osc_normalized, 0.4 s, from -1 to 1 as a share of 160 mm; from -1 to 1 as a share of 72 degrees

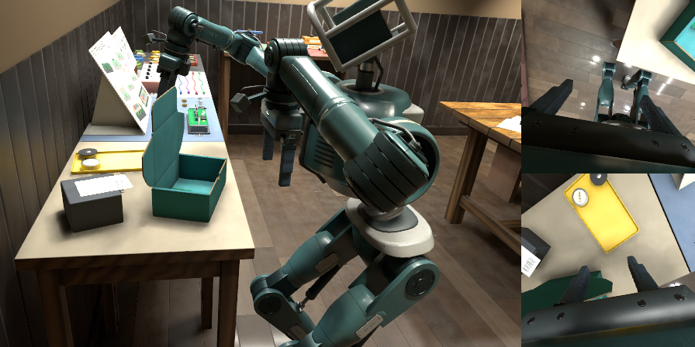R 474 -281 1033, 25 -6 -97, -34 -94 -3, 62. L 283 180 1024, 0 0 -100, 0 -100 0, 110. Base. Camera 516 901 1360, -25 -87 -42, -97 24 7

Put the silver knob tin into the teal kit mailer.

[0.487, -0.072, -0.279, 0.002, 0.006, -0.006, -0.12, 0.000, 0.000, 0.000, 0.000, 0.000, 0.000, -1.00, 0.000, 0.000, 0.000]
